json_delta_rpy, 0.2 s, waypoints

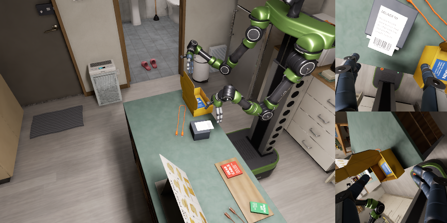R 493 -403 1011, 28 64 -71, -47 -56 -68, 96, tips 0 -57 146, 12 56 147, -12 56 147. L 525 92 975, 15 2 -99, 16 -99 0, 126, tips 0 76 145, 12 -76 146, -12 -75 146. Base. Camera 1143 1054 2064, -22 -69 -69, -95 31 -2

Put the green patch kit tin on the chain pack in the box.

{"right": {"position": {"x": 0.1, "y": 0.1, "z": 0.0}, "rotation": {"roll": -0.1, "pitch": 0.0, "yaw": 0.0}, "thumb": {"thumb_x": 0.0, "thumb_y": 0.4, "thumb_z": -0.2}, "index": {"index_x": 0.0, "index_y": 0.4, "index_z": 0.0}, "middle": {"middle_x": 0.0, "middle_y": 0.4, "middle_z": 0.0}}, "left": {"position": {"x": 3.5, "y": 80.7, "z": -3.5}, "rotation": {"roll": 0.4, "pitch": 0.4, "yaw": 6.0}, "thumb": {"thumb_x": 0.0, "thumb_y": -0.1, "thumb_z": 0.0}, "index": {"index_x": 0.0, "index_y": 0.1, "index_z": 0.1}, "middle": {"middle_x": 0.0, "middle_y": -0.1, "middle_z": -0.1}}, "base": {"forward": 0.0, "left": -0.1, "turn_left": 0.0}}
